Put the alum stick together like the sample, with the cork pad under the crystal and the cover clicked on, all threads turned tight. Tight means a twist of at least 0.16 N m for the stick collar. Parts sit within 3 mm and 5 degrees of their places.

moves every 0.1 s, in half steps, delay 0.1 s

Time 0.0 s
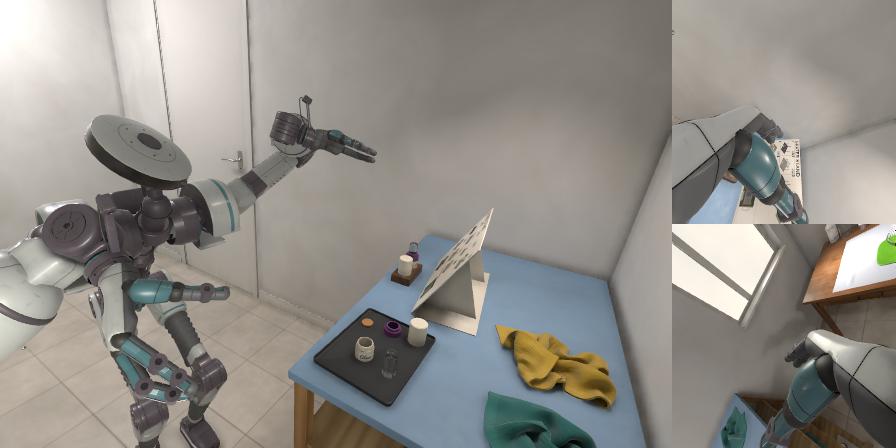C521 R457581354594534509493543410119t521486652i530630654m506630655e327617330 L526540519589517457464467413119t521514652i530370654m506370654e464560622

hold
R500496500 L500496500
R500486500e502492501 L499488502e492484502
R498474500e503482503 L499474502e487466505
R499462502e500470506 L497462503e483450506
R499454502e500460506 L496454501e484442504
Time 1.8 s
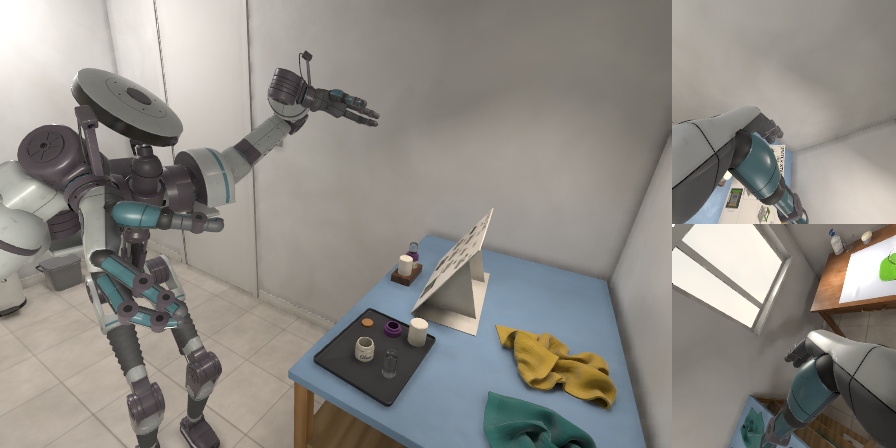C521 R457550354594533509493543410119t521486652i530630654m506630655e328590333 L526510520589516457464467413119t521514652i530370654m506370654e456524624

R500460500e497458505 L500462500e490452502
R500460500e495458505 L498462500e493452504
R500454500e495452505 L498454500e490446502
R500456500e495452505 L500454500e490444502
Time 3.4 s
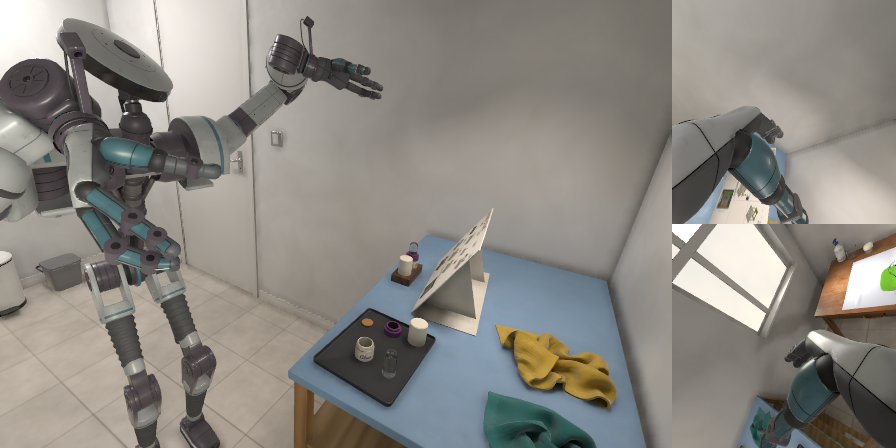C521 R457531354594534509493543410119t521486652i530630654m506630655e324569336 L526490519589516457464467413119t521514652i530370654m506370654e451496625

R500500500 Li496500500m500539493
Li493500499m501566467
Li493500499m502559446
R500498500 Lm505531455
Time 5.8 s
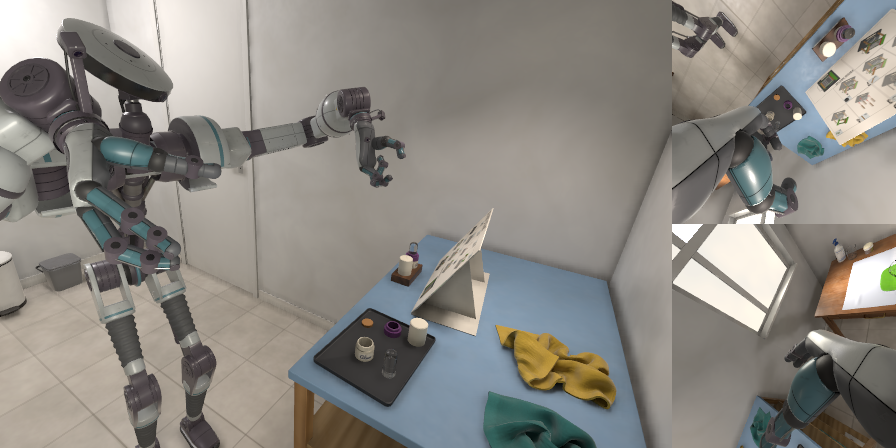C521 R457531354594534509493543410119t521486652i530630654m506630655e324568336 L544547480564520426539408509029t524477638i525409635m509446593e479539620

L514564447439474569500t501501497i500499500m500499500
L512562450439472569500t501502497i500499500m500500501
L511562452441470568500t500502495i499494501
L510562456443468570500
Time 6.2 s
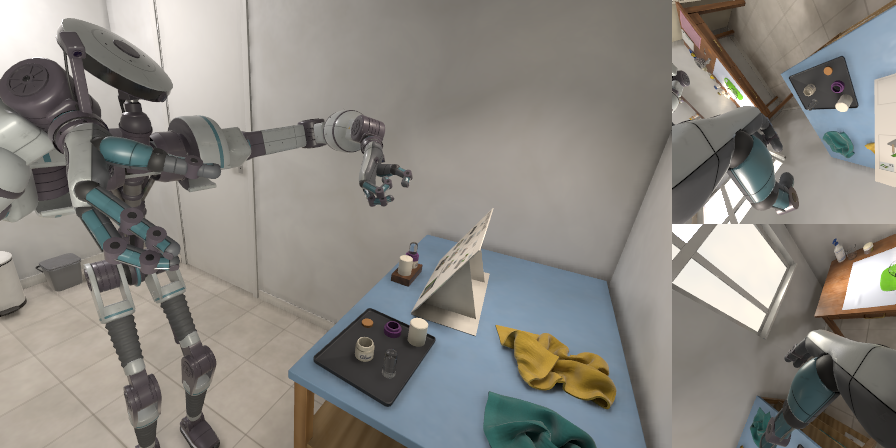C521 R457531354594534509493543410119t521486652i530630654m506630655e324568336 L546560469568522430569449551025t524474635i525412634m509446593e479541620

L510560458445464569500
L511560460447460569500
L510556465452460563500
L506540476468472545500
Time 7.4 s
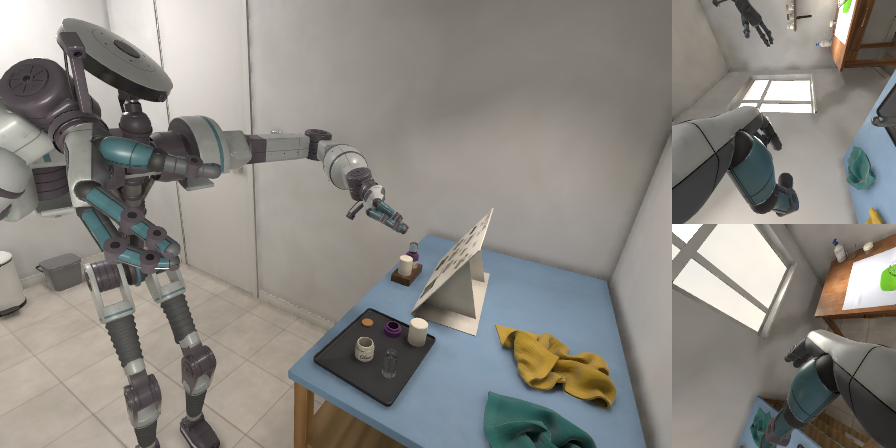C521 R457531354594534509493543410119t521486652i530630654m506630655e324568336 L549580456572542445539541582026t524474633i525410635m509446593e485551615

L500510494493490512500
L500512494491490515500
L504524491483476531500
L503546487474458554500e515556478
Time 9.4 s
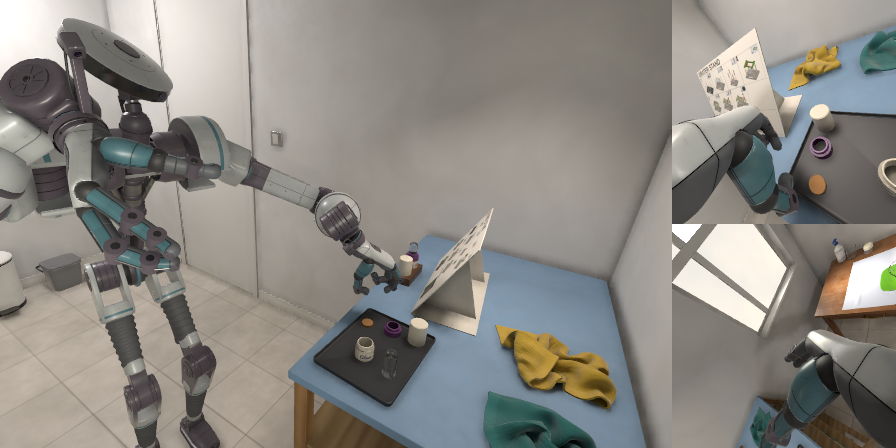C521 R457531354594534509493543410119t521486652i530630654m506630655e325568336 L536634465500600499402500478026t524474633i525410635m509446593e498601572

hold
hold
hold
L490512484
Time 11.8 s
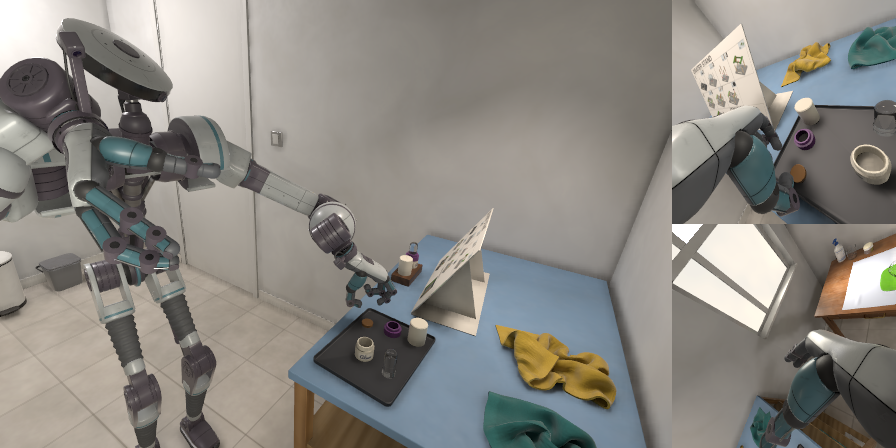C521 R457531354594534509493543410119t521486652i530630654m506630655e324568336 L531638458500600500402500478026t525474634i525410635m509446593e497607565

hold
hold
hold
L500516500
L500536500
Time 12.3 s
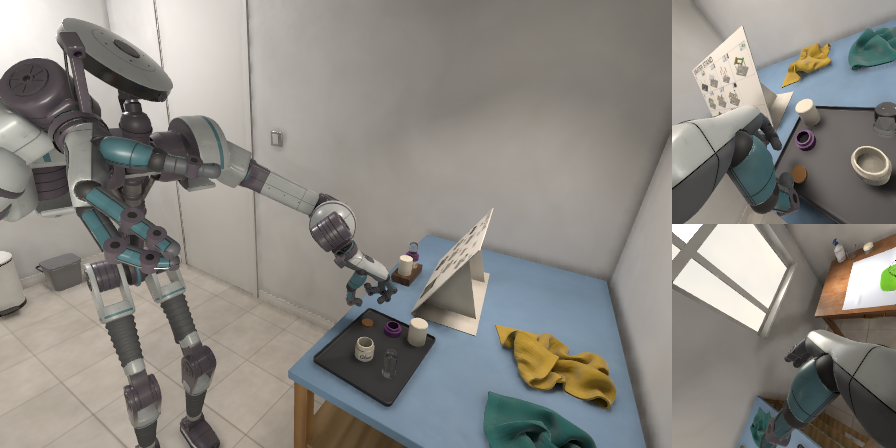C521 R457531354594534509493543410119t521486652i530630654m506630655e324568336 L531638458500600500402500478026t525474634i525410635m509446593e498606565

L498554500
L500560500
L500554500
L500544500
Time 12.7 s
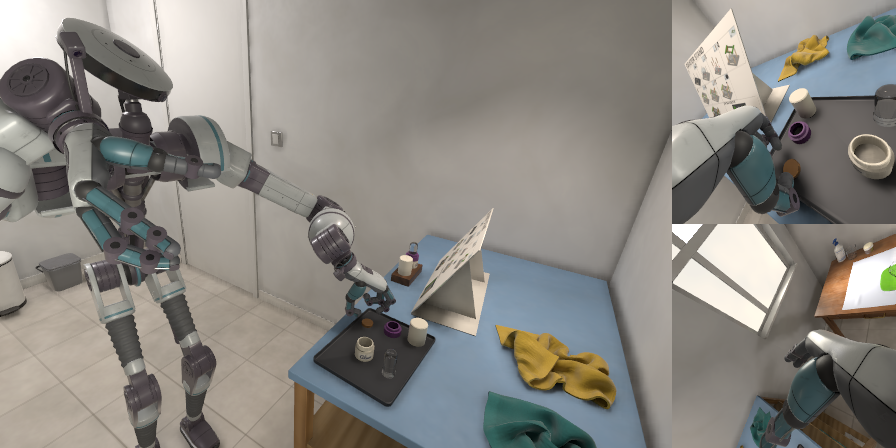C521 R457531354594534509493543410119t521486652i530630654m506630655e324568336 L531648458500600500402500478026t525474634i525410635m509446593e496609566

L500532500
L498528499e499504502
L498518500
Lt499500500
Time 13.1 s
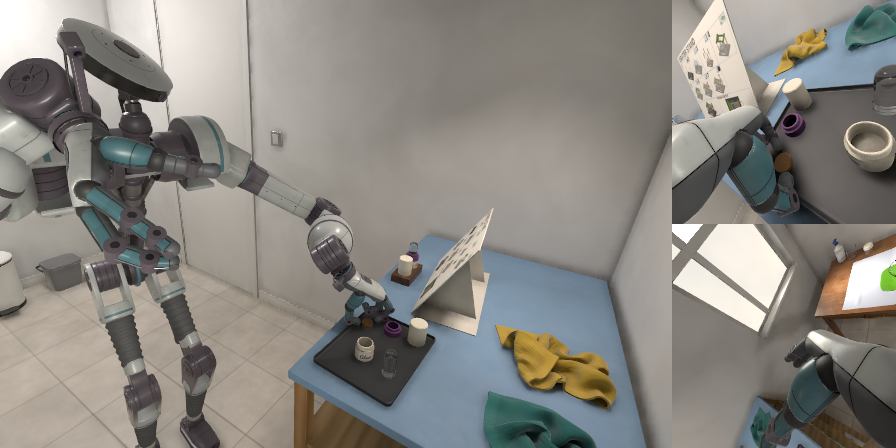C521 R457531354594534509493543410119t521486652i530630654m506630655e324568336 L531654458500600500402500478026t525474633i525410635m509446593e494611567

hold
Lt499500500
L500506500
L500496500
L500478500
L500452500
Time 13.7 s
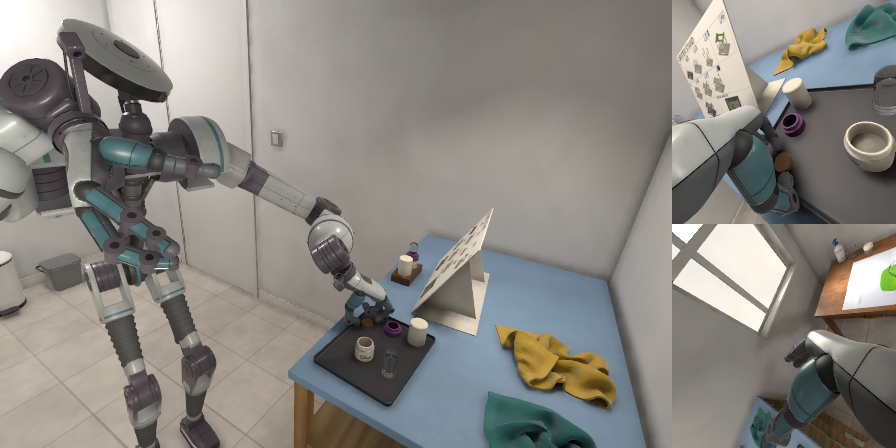C521 R457531354594534509493543410119t521486652i530630654m506630655e325569336 L531654458499600500402499478026t524474633i525410635m509446593e495611567

L500428500
L500424500
L500440500e515478492
L500462500
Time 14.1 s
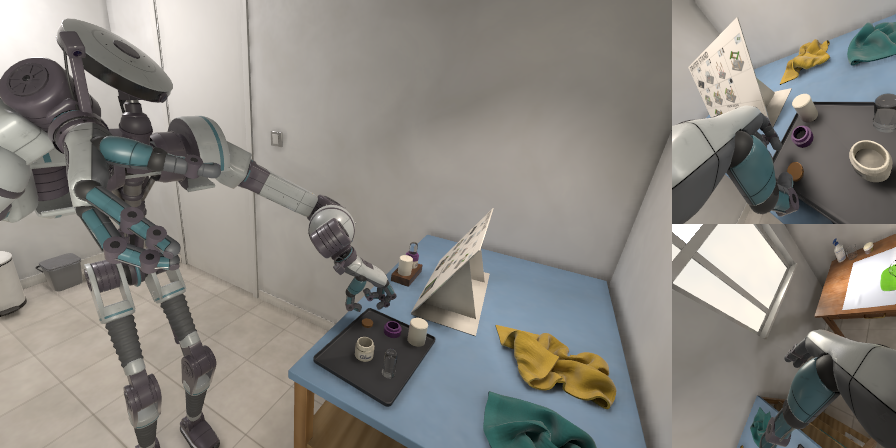C521 R457531354594534509493543410119t521486652i530630654m506630655e325569336 L531641458500600500402500478026t524474633i525410635m509446593e497608566

hold
hold
hold
hold
L500516500
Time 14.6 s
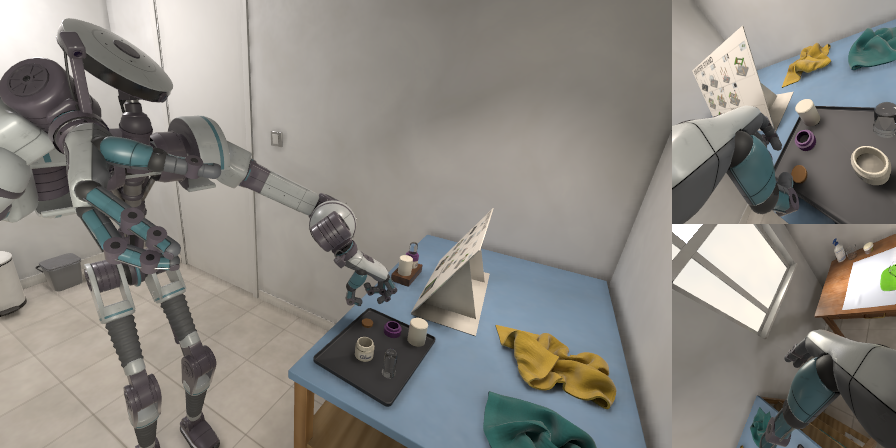C521 R457531354594534509493543410119t521486652i530630654m506630655e325569336 L531638458500600500402500478026t524474633i525410635m509446593e498606565

L500536500
L500556500
L500560500
L500554500
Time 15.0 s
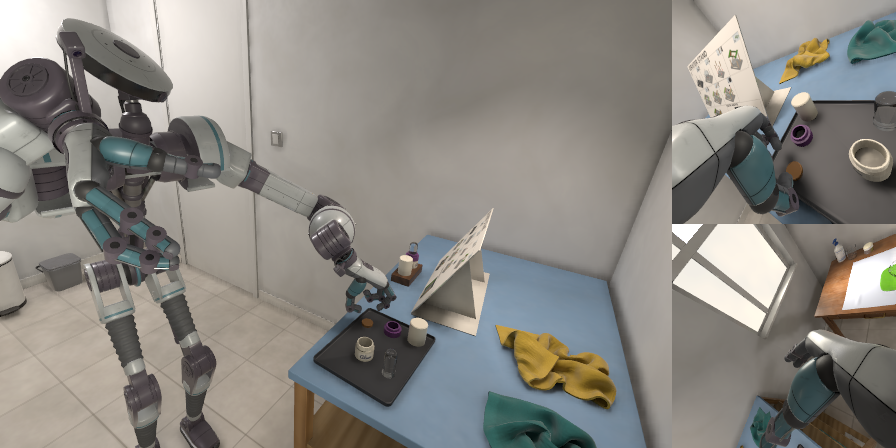C521 R457531354594534509493543410119t521486652i530630654m506630655e324569336 L531645458500600500402500478026t524474633i525410635m509446593e497608566

L500542500
L500534500e495504503
L500528500
L500518500
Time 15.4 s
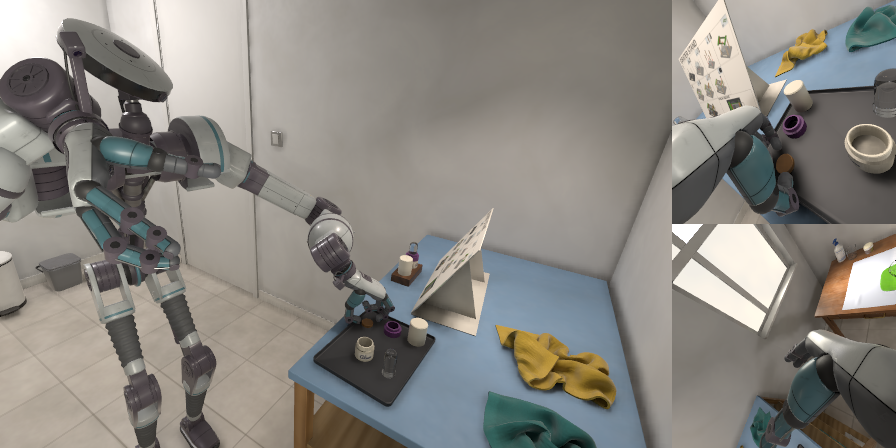C521 R457531354594534509493543410119t521486652i530630654m506630655e325568336 L531654458500600500402500478026t524474633i525410635m509446593e495611567

hold
hold
hold
L500486500
L500464500t500501501
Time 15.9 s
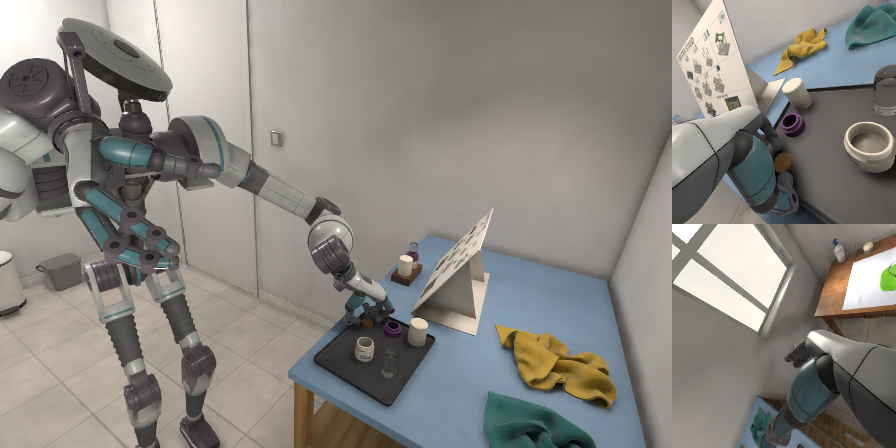C521 R457531354594534509493543410119t521486652i530630654m506630655e324568336 L531654458499600500402499478025t524473633i525410635m509446593e494611567

L500438500
L498424500
L498432500e517476492
L500450500
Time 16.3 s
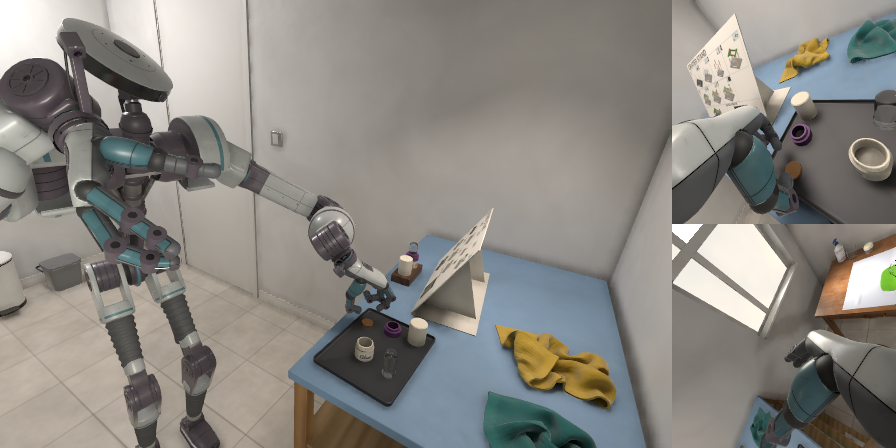C521 R457531354594534509493543410119t521486652i530630654m506630655e324568336 L531642458500600499402500478026t524474634i525410635m509446593e496609566

L502474500
hold
hold
hold
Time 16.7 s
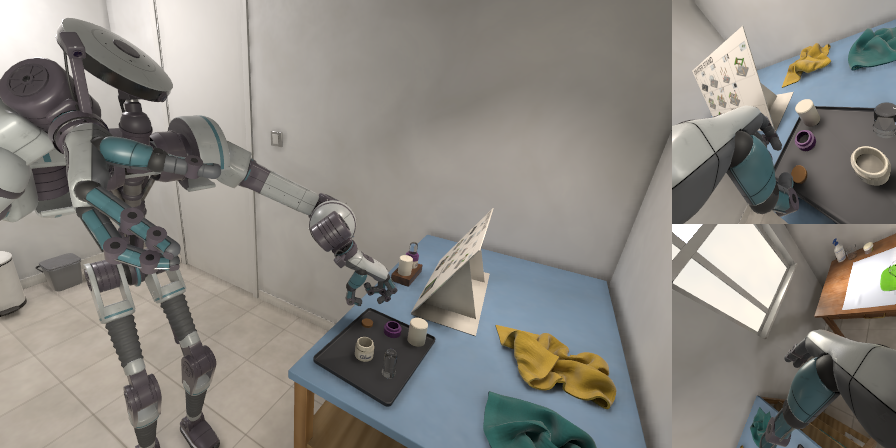C521 R457531354594534509493543410119t521486652i530630654m506630655e324568336 L531638458500600500402500478026t524474634i525410635m509446593e498606565

L500516500
L500536500
L500556500
L500560500
L498554500
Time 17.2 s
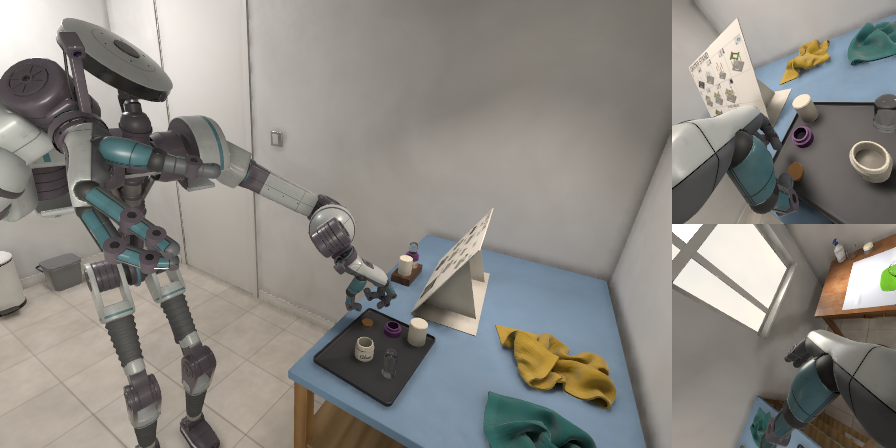C521 R457531354594534509493543410119t521486652i530630654m506630655e324568336 L531643458500600500402500478026t524474634i525410635m509446593e497608566

L498544500e493508506
L500534500
L500528500
L500518500
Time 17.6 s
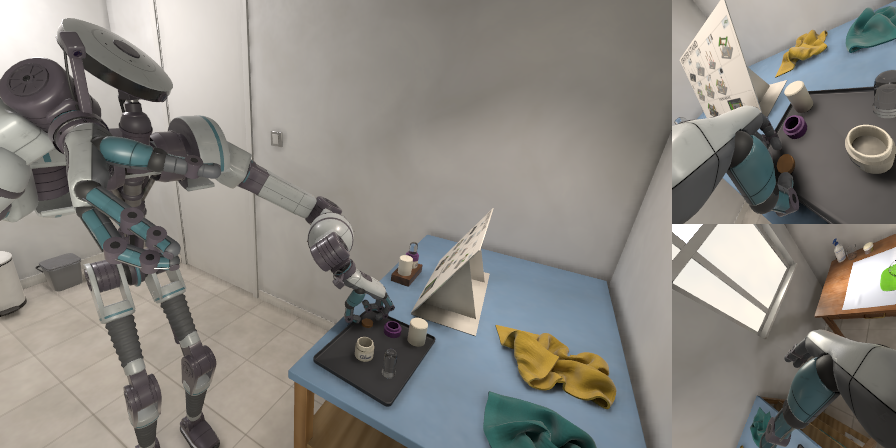C521 R457531354594534509493543410119t521486652i530630654m506630655e324568336 L531653458500600500402500478026t524474634i525410635m509446593e495611567

hold
hold
hold
L500502500t500498500i500501500
L500500500t500495500i500505500
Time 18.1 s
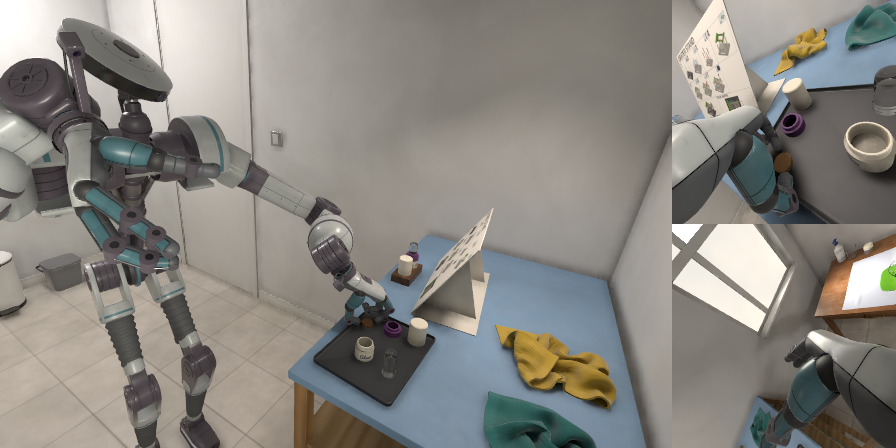C521 R457531354594534509493543410119t521486652i530630654m506630655e324568336 L531654458499600499402499478026t524474633i525410635m509446593e494611567

Lt500494500i501508500
Lt500496500i500504500
Li500504500
Lt500499500i500504501
Lt500498500
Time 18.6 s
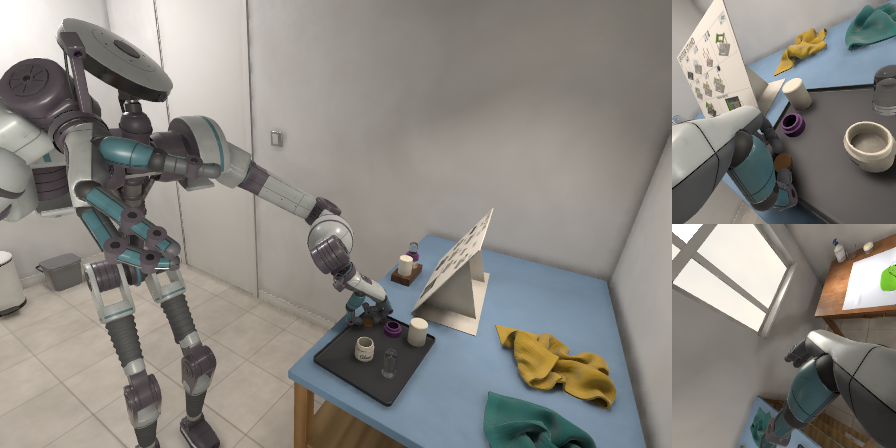C521 R457531354594534509493543410119t521486652i530630654m506630655e324568336 L531654458500600500402500478016t524468633i526416635m509446593e494611567

Lt500497500
Lt500501500
L500498500t500499499i500503498m500500498
L500486500t500496498i501505497m500501496
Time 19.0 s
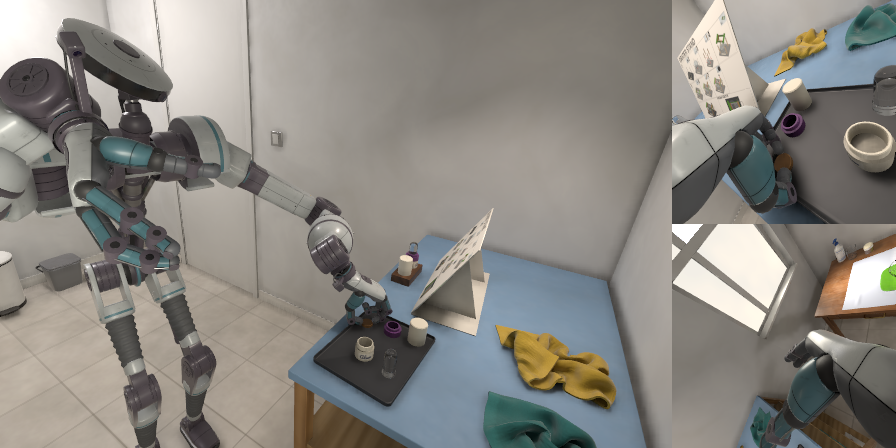C521 R457531354594534509493543410119t521486652i530630654m506630655e324568336 L531654458500600500402500478014t524467634i526419636m509446593e494611567

L500470498500502500500i501505498
L498454482500508500500t501494498i501506498m500500496
L494446458500516500500m500500496
L490452426500528500500m500500496e522490449
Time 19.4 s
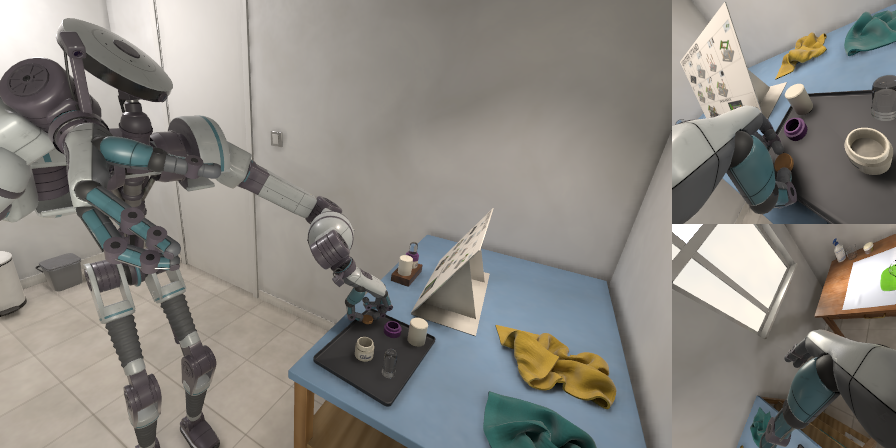C521 R457531354594534509493543410119t521486652i530630654m506630655e324568336 L531649457500600500402500480013t524467633i526420635m509447589e495610566

L487466404502536500500t500495498m500500496e521494437
L486478402500538500500
L487482415500534500500m500500496
L491488438498526500500
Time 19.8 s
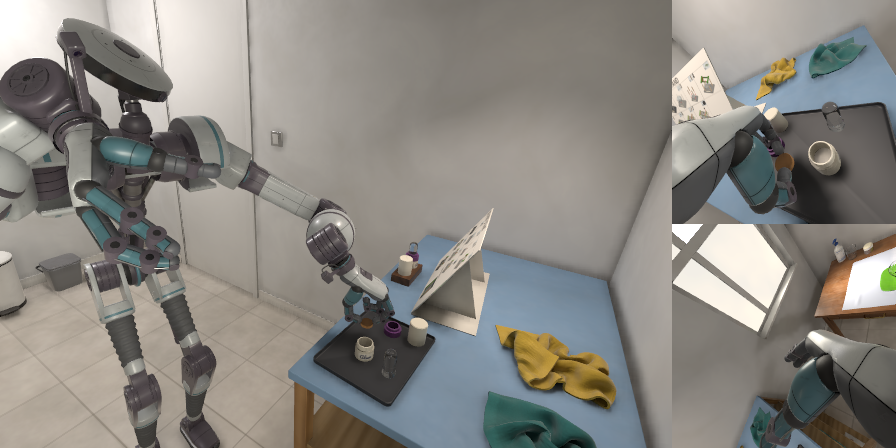C521 R457531354594534509493543410119t521486652i530630654m506630655e324568336 L528641440500600500400500502013t524466634i526420635m509446584e499609554

L494490458498518500500m500499497
L497494478
hold
Lm500499499
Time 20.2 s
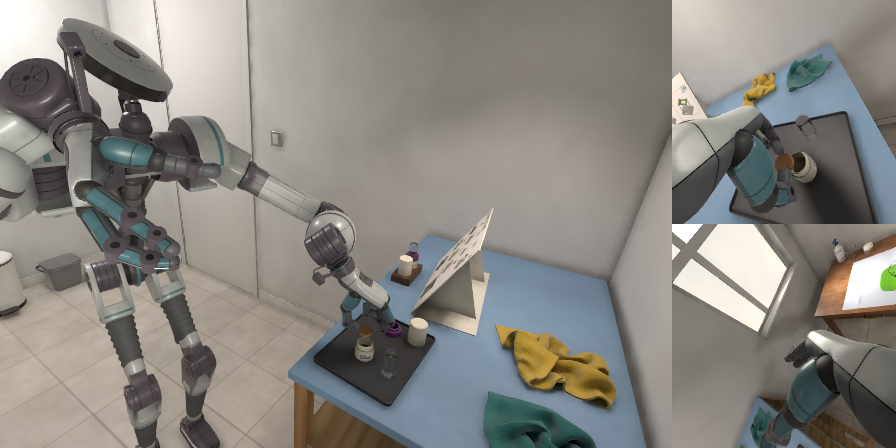C521 R457531354594534509493543410119t521486652i530630654m506630655e324568336 L526639430500600500401500515013t524466634i526420635m509445580e500609548

hold
hold
L499506488
L498512476
L497520478
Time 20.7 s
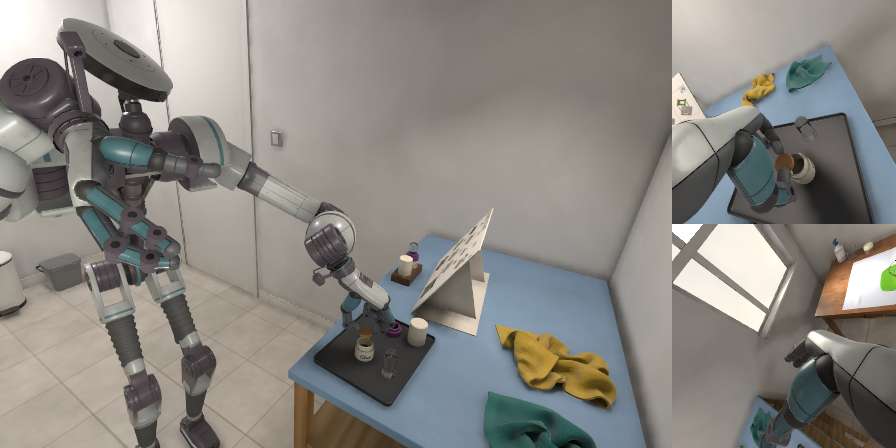C521 R457531354594534509493543410119t521486652i530630654m506630655e324568336 L526640429500600500401500515014t524466634i526420635m509444579e500609548

L500522490
L500520500
L500516502
Le503496503
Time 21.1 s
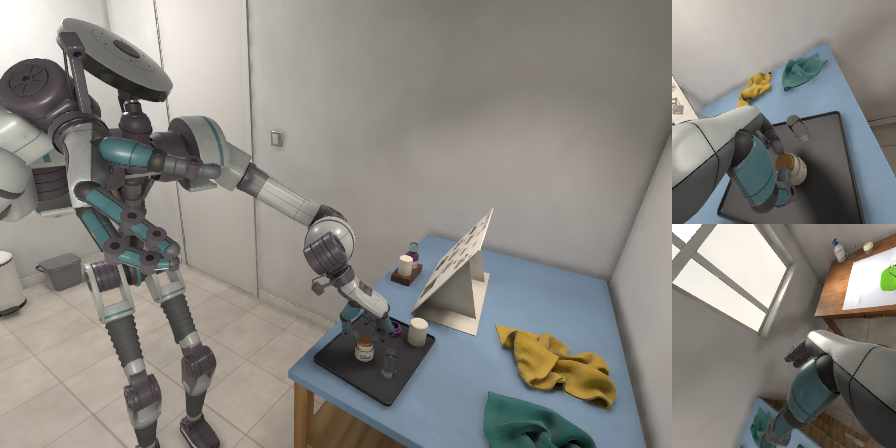C521 R457531354594534509493543410119t521486652i530630654m506630655e324568336 L526644427500600500401500515014t524466634i526420635m509444579e499612545

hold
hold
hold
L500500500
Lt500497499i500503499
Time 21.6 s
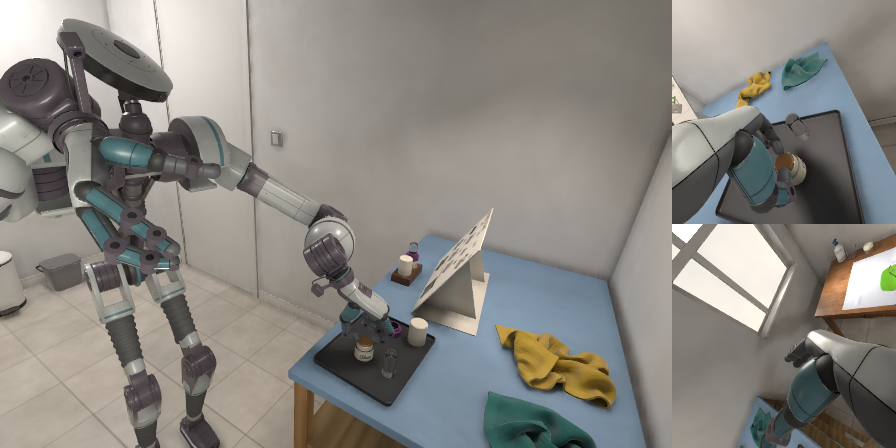C521 R457531354594534509493543410119t521486652i530630654m506630655e325569336 L526644427500600500401500515014t524466634i526420635m509444579e500611546

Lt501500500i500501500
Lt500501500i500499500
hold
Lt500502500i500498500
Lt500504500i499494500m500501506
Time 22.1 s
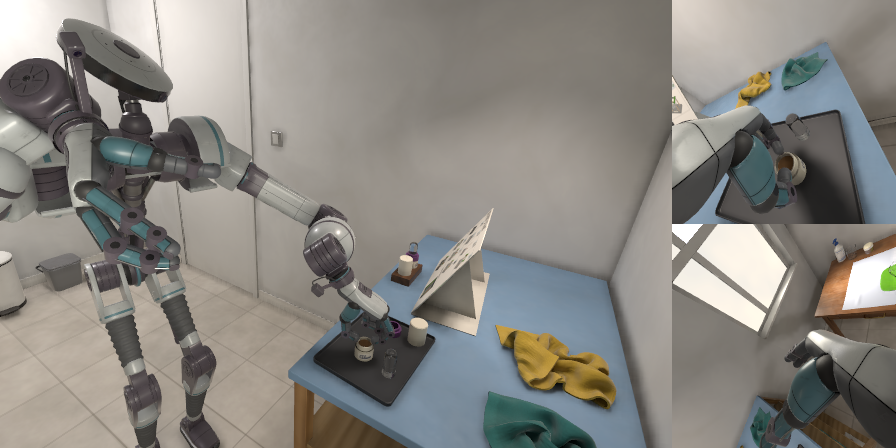C521 R457531354594534509493543410119t521486652i530630654m506630655e325569336 L526644427500600500401500515015t524467634i526419635m509444579e500611546

Lt500507500i499492500m500502509
Lt500507500i499492500m500502509
Lt500504500m500500507
Lm500499505
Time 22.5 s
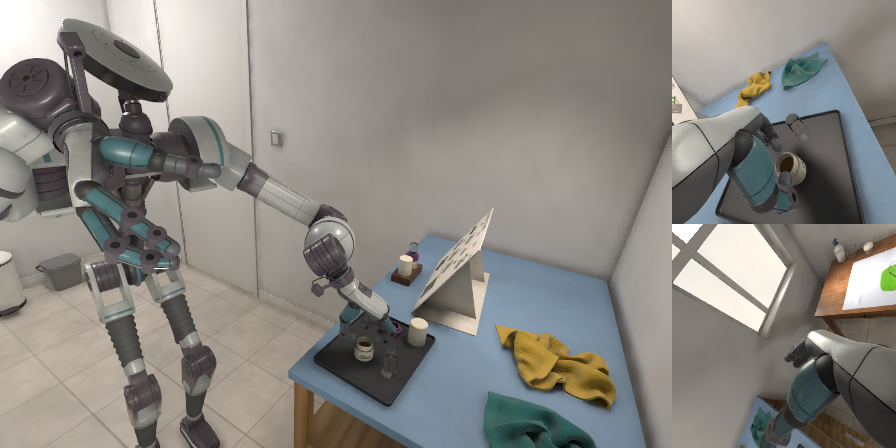C521 R457531354594534509493543410119t521486652i530630654m506630655e325569336 L526644427500600500401500515025t524474634i525411636m509447587e500611546

hold
hold
L500490500
L500472500
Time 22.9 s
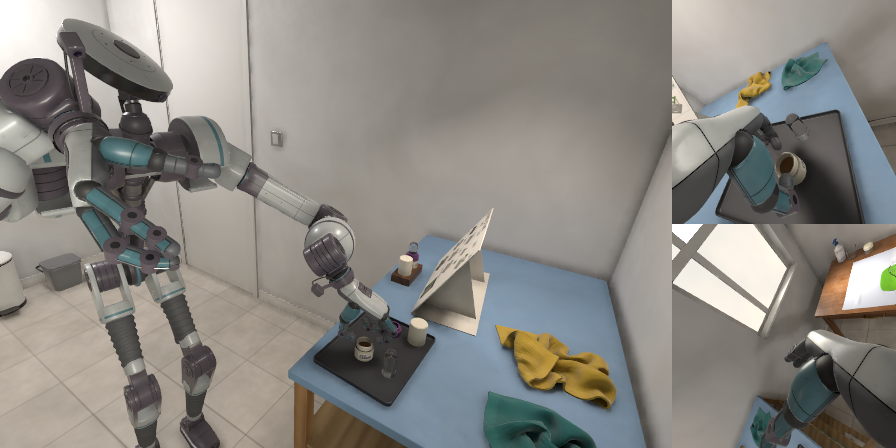C521 R457531354594534509493543410119t521486652i530630654m506630655e325569336 L526644427500600500401500515028t524475634i525409636m509446592e500611546

L508458500490496500500
L519462501469490501500
L530476505451484500500
L536488505438480501500
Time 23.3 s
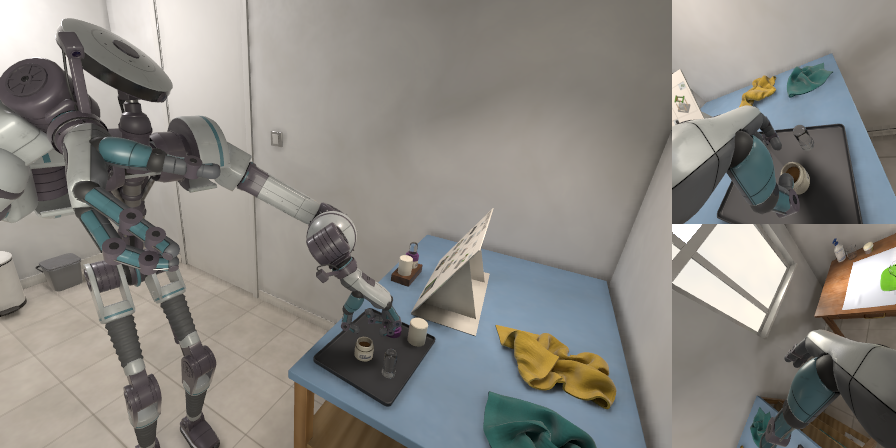C521 R457531353594534509493543410119t521486652i530630654m506630655e324569336 L529637426500599487401501511028t524475634i525409636m509446592e500610548

L538496505434478500500e461528584
L535500502436480501500e457530575
L529502501449482500500e461528557
L520502499461488499500e468524537
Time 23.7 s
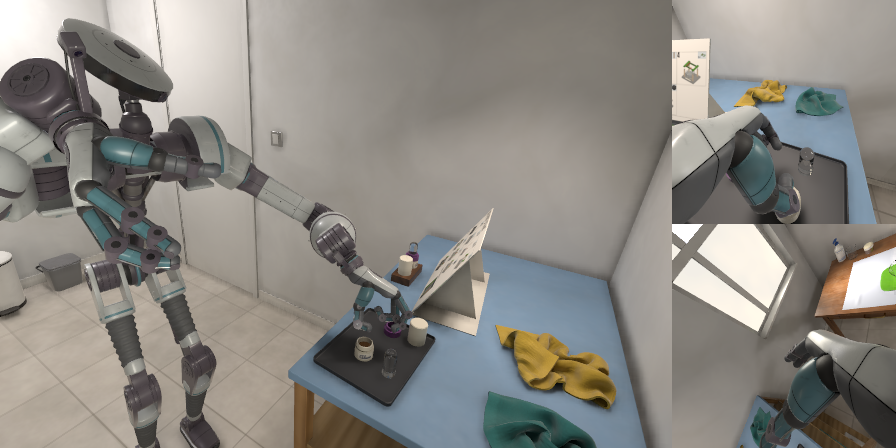C521 R457531354594534509493543410119t521486652i530630654m506630655e324569336 L536636425503585448400501496028t524475634i525409636m509446592e493616563

L512504499477492499500
L504502501489496499500
L502500500496498499500
hold
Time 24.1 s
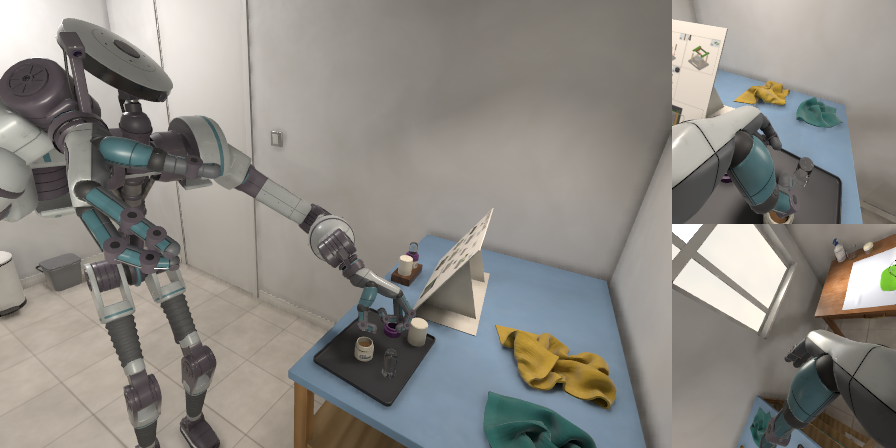C521 R457531354594534509493543410119t521486652i530630654m506630655e324568336 L538635425506577437400500491028t524475634i525409636m509446592e489619568

hold
L501510487
L501522473
L504534458
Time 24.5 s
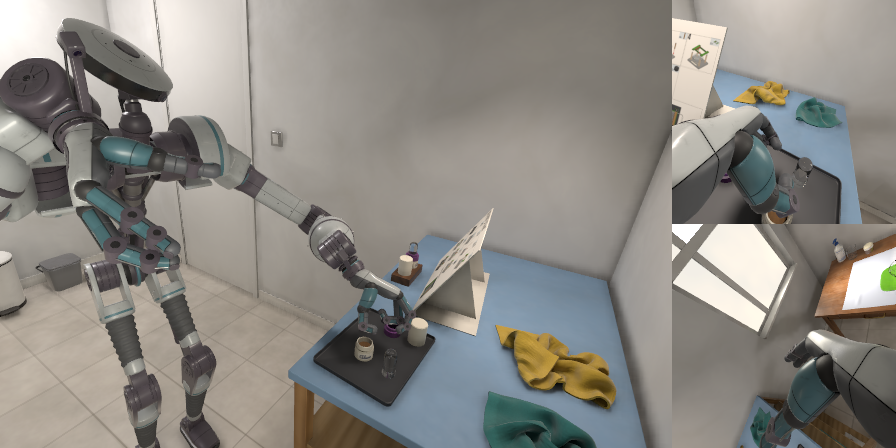C521 R457531354594534509493543410119t521486652i530630654m506630655e324568336 L538637423506577436400500491028t524475634i525409636m509446592e488620568

L504538451
L506536457
L504528468
L502520477e500508475
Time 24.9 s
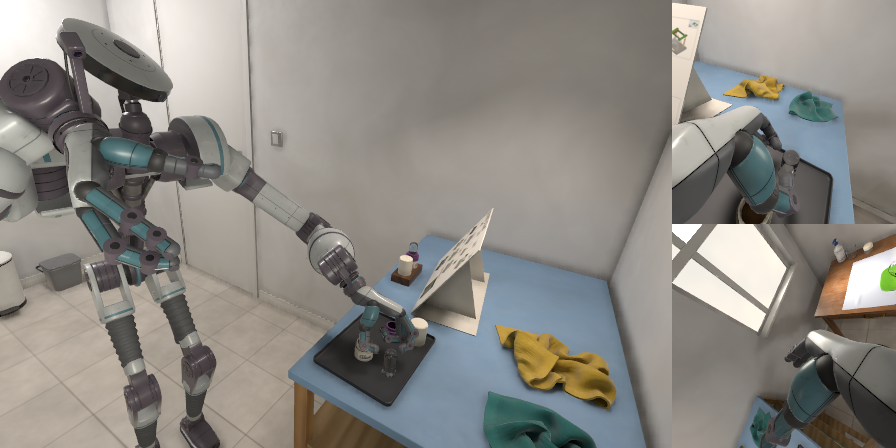C521 R457531353594534509493543410119t521486652i530630654m506630655e324568336 L539644415506577437400500491028t524475634i525409636m509446592e487625559

L501516479
L501510485
L500504494
hold
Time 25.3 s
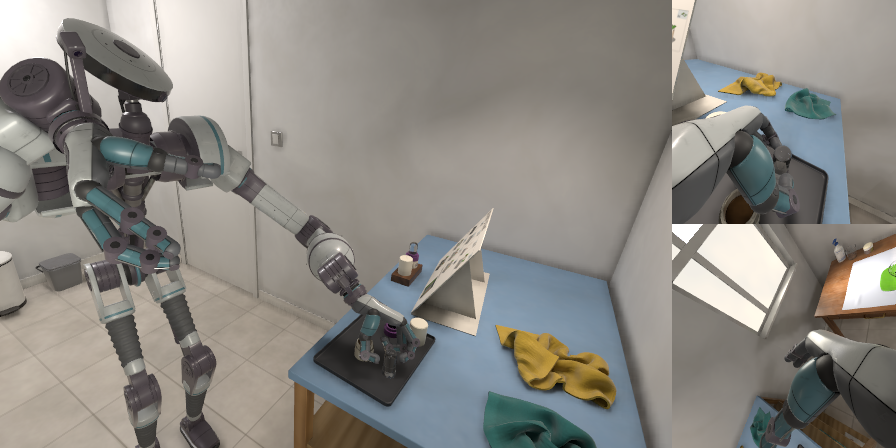C521 R457531354594534509493543410119t521486652i530630654m506630655e324568336 L540647411506577437400500491028t524475634i525409636m509446592e487627555

hold
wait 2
Lt500496500i501504500
Lt500492500i501507500
Lt500490500i501510500
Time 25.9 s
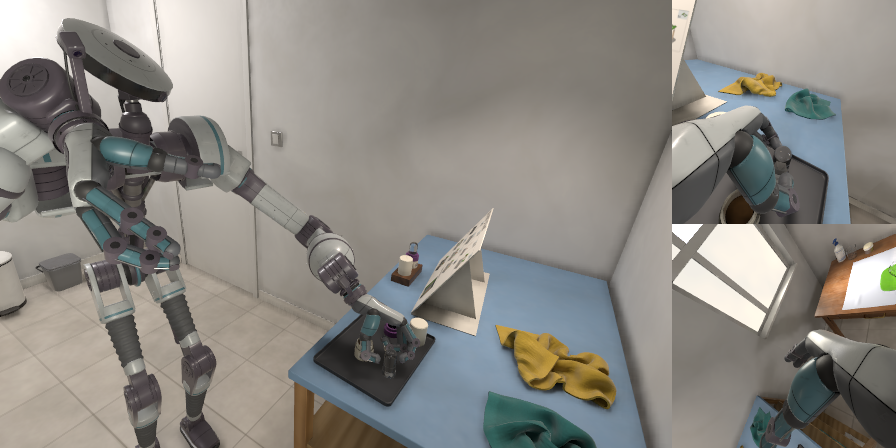C521 R457531354594534509493543410119t521486652i530630654m506630655e324568336 L540647411506577437400500491025t524473634i525411636m509446592e487627555

Lt500490500i501505500
Li501506500
Lt500505499i500502499
Lt500505498i500504498m500500498
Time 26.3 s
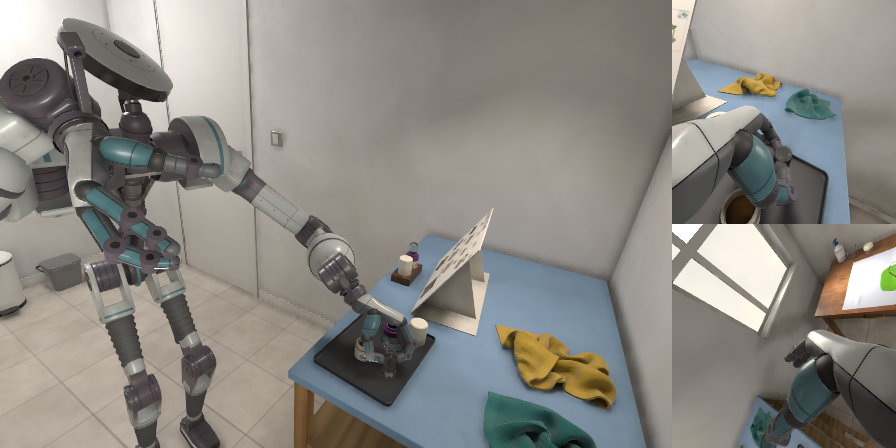C521 R457531354594534509493543410119t521486652i530630654m506630655e324568336 L540647411506577437400500491012t524464634i526418636m509446592e487627555

Lt500501498i500505497m500501496
Li501504498
Lt501496499i501505499m500500496
L500490500t500496499m500500496
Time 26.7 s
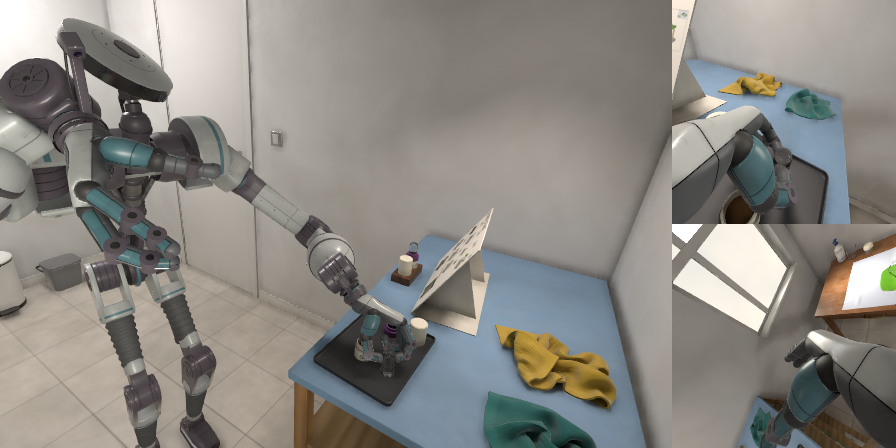C521 R457531354594534509493543410119t521486652i530630654m506630655e324568336 L540647411506577437400500491013t524467632i526422634m509447589e487627555

L500474500t500496499i501505499m500500496
L500456502500508500500i501506498m500500496
L497446505500522500500m500500496
L496448509500540500500m500500496e533438550
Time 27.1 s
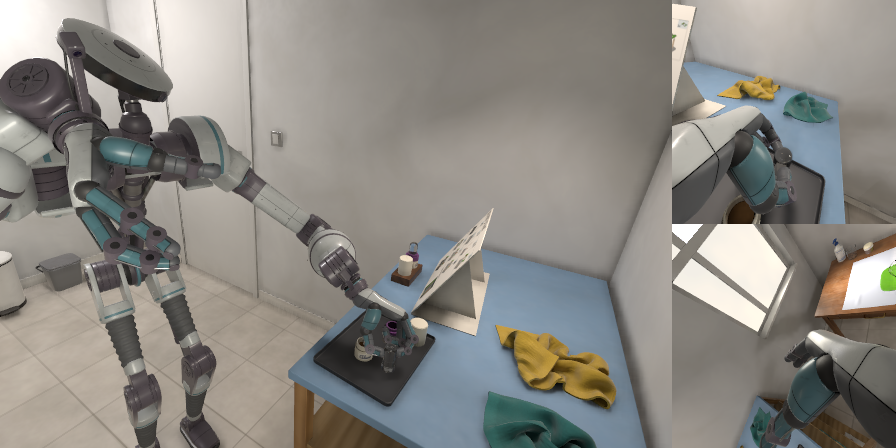C521 R457531354594534509493543410119t521486652i530630654m506630655e324568336 L540641411504577436400500494011t525466633i527421635m509446583e488625555

L493460514500556502500
L496470516500562502500m500499498
L495476514500558502500
L496478509498548500500m500498499
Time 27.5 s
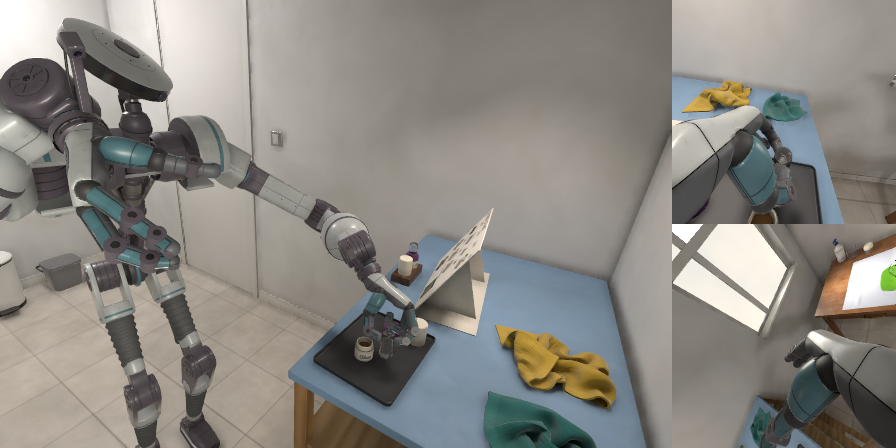C521 R457531354594534509493543410119t521486652i530630654m506630655e324568336 L537634414481578440405500530012t525465633i526421635m509446580e494612565

L498484507498536500500
L499492504499522502500
hold
hold
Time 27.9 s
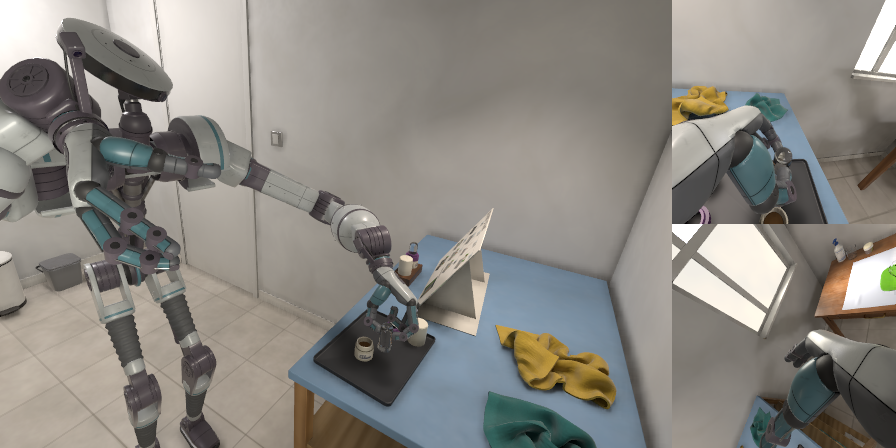C521 R457531354594534509493543410119t521486652i530630654m506630655e324568336 L536631415469577445413500550012t525465633i526421635m509444579e498604569

hold
hold
L485504514
L472508528
L459510541
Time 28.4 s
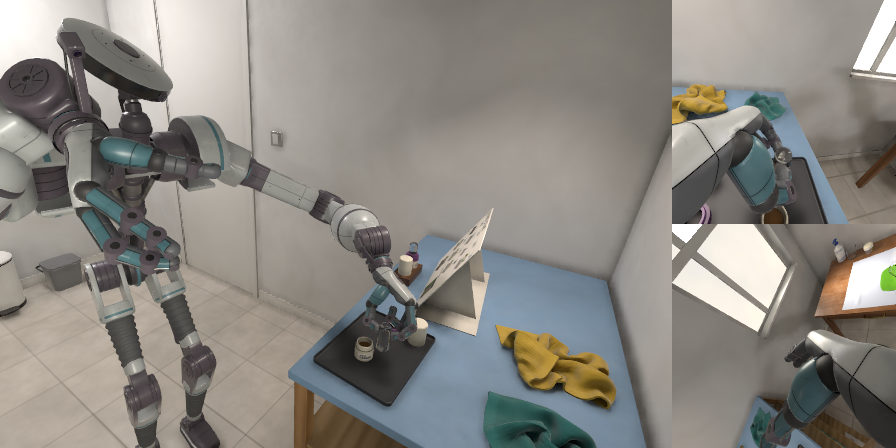C521 R457531353594534509493543410119t521486652i530630654m506630655e324568336 L535632416468577445413500550012t525465633i526421635m509444579e498604570

L455510544e487482555
L460514539
L472516528500502500500
L484516512
